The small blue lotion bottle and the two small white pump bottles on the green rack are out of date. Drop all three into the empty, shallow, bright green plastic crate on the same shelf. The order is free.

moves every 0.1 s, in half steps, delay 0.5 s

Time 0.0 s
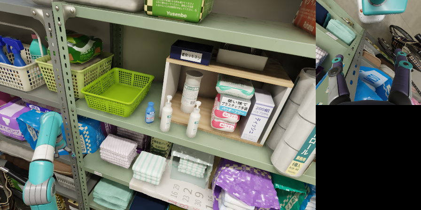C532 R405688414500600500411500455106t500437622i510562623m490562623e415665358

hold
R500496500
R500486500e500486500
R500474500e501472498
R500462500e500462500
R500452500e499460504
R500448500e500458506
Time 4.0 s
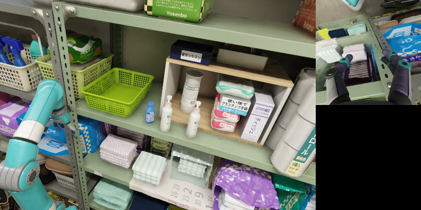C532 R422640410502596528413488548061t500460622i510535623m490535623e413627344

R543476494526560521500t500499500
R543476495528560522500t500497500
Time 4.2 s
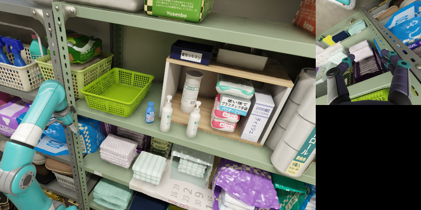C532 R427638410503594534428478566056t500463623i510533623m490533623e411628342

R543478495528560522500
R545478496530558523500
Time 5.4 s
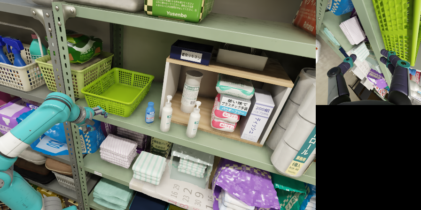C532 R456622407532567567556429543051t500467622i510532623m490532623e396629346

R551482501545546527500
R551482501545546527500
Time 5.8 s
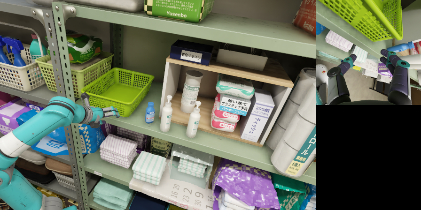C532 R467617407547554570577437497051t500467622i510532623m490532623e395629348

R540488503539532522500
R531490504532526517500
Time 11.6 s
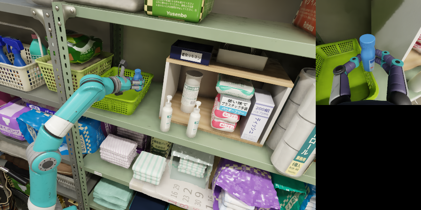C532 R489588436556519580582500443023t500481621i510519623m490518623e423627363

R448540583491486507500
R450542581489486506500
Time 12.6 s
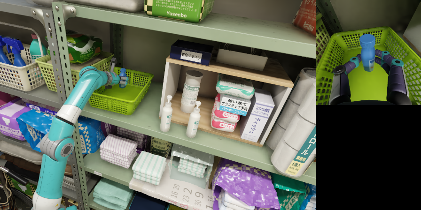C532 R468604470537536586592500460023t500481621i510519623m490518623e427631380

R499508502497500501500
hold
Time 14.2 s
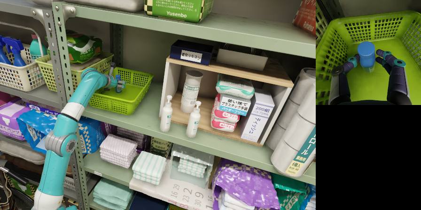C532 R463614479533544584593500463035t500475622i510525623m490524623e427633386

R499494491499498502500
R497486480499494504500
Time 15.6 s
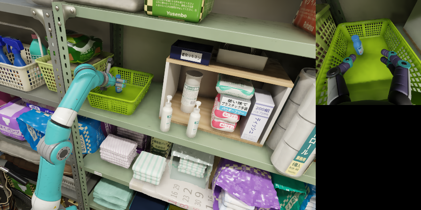C532 R466600453533543584593500463053t500466622i510533623m490533623e426629373

R560510420503536499500
R561516423501536498500
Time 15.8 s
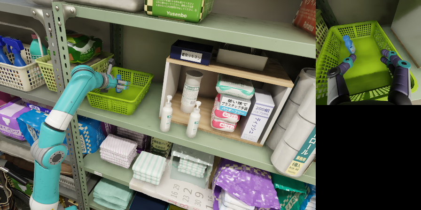C532 R472597443542541581589500454053t500466622i510533623m490533623e424627367

R557516426501534498500
R553516431500532500500
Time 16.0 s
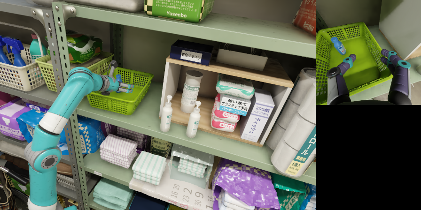C532 R478595434552539576582500443053t500466622i510533623m490533623e422627363

R544516442500526500500
R535512456501522498500
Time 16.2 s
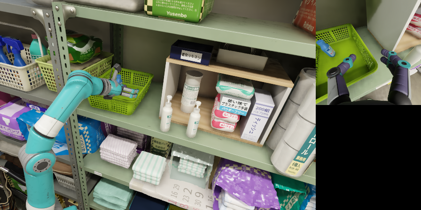C532 R484595425562538569574500433053t500466622i510533623m490533623e419626360

R525508469501516498500
R516504481498510499500
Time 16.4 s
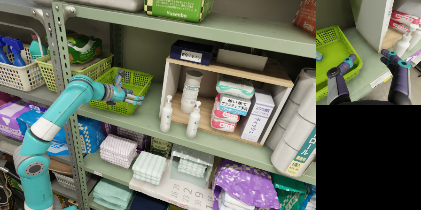C532 R491597417571537560565500424053t500466622i510533623m490533623e416626357

R510502491
R503502499500502500500
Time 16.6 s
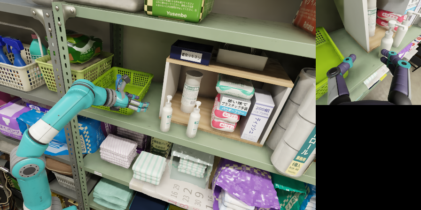C532 R497599409577537552556500417053t500466622i510533623m490533623e414626356

hold
hold
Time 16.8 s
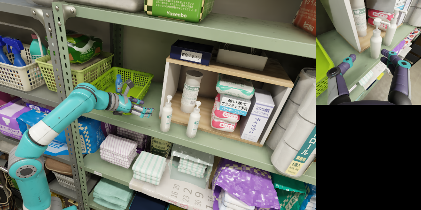C532 R500600404581536546549500413053t500466622i510533623m490533623e413626356

hold
R511504504t500498500i500502500m500502500
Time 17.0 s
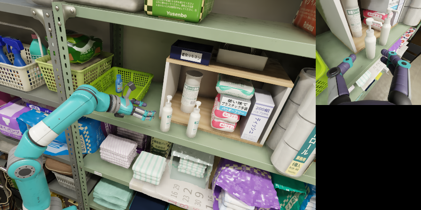C532 R502600401583536543546500411053t500466622i510533623m490533623e413626356

R522508509t500496500i500504500m500504500
R536514517i500504500m500504500
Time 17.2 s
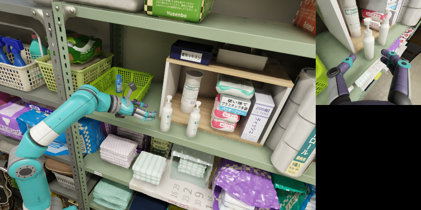C532 R503601401583536542545500411053t500466622i510533623m490533623e413626356

R546520525
R548520526
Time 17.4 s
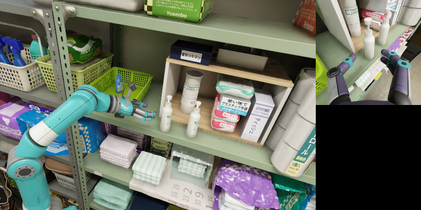C532 R503601401583536542545500411053t500466622i510533623m490533623e413626356

R543518521
R536516519
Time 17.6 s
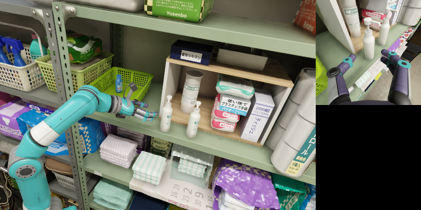C532 R504601401583536542545500411055t500465622i510534623m490534623e414626356

R528512516
R520508510
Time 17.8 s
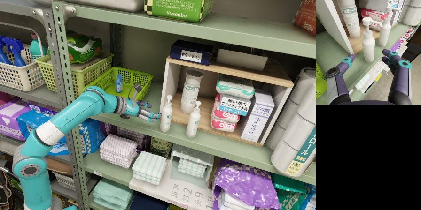C532 R508603403583536542545500411060t500462622i510537623m490537623e416626357

R513506505
R506502502
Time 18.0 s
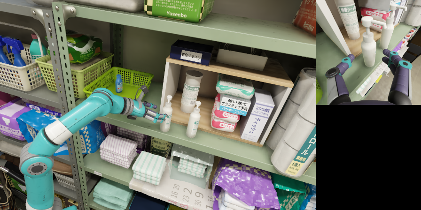C532 R514605406583536542545500411061t500462622i510537623m490537623e420626359

hold
hold
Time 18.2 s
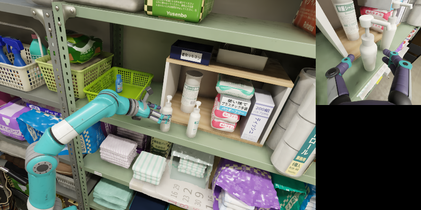C532 R517607408583536542545500411061t500462622i510537623m490537623e423627360

Rt500505500i500496500m500496500
Rt500512500i500488500m500488500
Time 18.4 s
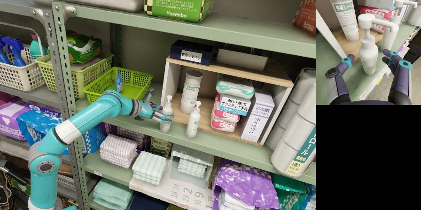C532 R519608409583536542545500411061t500462622i510537623m490537623e425627361

Rt500512500i500488500m500488500
Rt500512500i500488500m500488500
Rt500512500i500488500m500488500
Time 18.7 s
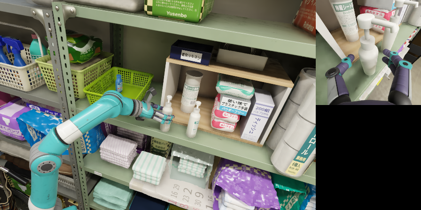C532 R520608409583536542545500411061t500462622i510537623m490537623e425627362

Rt500502500i500498500m500498500
Rt500507497i500495498m500495498
Rt500514495i500491497m500491497
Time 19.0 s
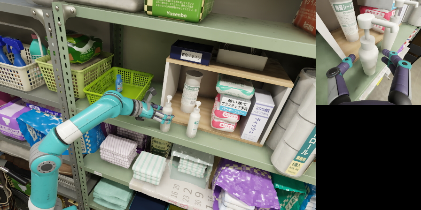C532 R520608409583536542545500411053t500466622i510534623m490534623e425627362

R499498502t500516495i500489497m500489497
R494490500501498498500t500516495i500487497m500487497
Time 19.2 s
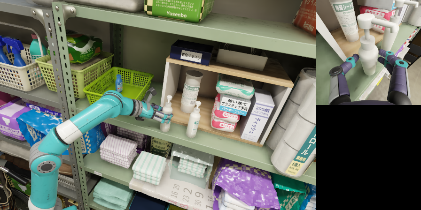C532 R520608409583536542545500411038t500474622i510526623m490526623e425627362

R487478501501496496500
R471462508502494494500
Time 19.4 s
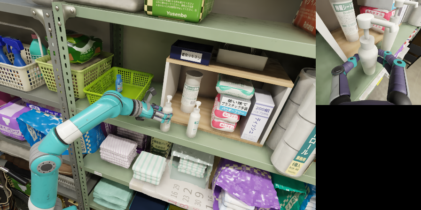C532 R520608409583536542545500411035t500475623i510525624m490525624e425627362

R456448519505490493500
R441440530506486491500
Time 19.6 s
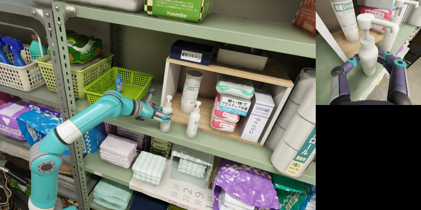C532 R520608409583536542545500411033t500476622i510524623m490524623e425627362

R432438542506482491500
R432440552506478490500
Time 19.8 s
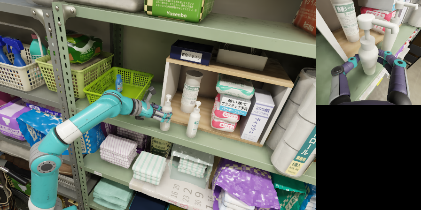C532 R519606409583535543546500411033t500477622i510524623m490524623e425627362

R437444561509478488500
R444452566511478487500
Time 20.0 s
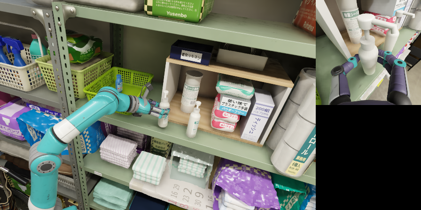C532 R515602411583533545548500412033t500477622i510524623m490524623e425627362

R447458567511478489500
R455470559507480492500
